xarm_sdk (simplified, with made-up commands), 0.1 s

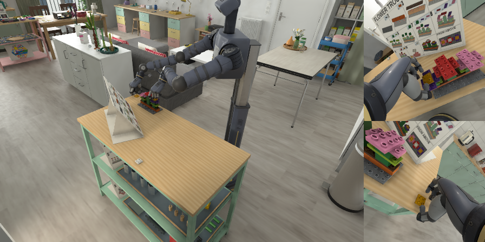R 695 -203 18, 0 0 -100, 73 69 0, 25, tips 16 19 106, 16 75 108, 6 44 75, -10 40 66, -21 39 60. L 531 23 105, 5 -7 -100, -73 -69 1, 22, tips 17 -21 107, 17 -73 108, 7 -44 71, -10 -40 62, -22 -40 56. Base. Camera 448 1439 893, -7 -82 -57, -100 6 3
right.set_servo_cartesian([695.0, -203.2, 18.1, 179.8, 0.0, 133.5])
right.set_gripper_position(220)
right.move_thumb(16.5, 19.3, 106.2)
right.move_index(16.3, 74.5, 107.9)
right.move_middle(6.4, 43.8, 74.6)
right.move_ring(-9.6, 40.2, 66.0)
right.move_little(-21.4, 39.0, 59.8)
left.set_servo_cartesian([531.0, 23.4, 104.5, 179.3, -4.9, -46.5])
left.set_gripper_position(193)
left.move_thumb(16.9, -21.3, 106.8)
left.move_index(16.9, -72.6, 108.2)
left.move_middle(6.7, -43.8, 71.1)
left.move_ring(-9.7, -40.5, 61.9)
left.move_little(-22.1, -40.4, 55.8)
base.move(0.0, 0.0, 0.0)

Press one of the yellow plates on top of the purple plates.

right.set_servo_cartesian([694.7, -203.3, 18.3, 179.8, 0.0, 133.5])
right.set_gripper_position(219)
right.move_thumb(16.4, 19.2, 106.2)
right.move_index(16.2, 74.6, 107.8)
right.move_middle(6.5, 43.8, 74.7)
right.move_ring(-10.4, 40.2, 66.0)
right.move_little(-21.2, 38.9, 59.7)
left.set_servo_cartesian([531.0, 23.3, 104.9, 179.3, -4.9, -46.5])
left.set_gripper_position(133)
left.move_thumb(16.9, -26.3, 106.8)
left.move_index(16.9, -67.5, 108.1)
left.move_middle(6.7, -43.8, 73.3)
left.move_ring(-9.7, -40.5, 65.8)
left.move_little(-21.2, -39.1, 59.0)
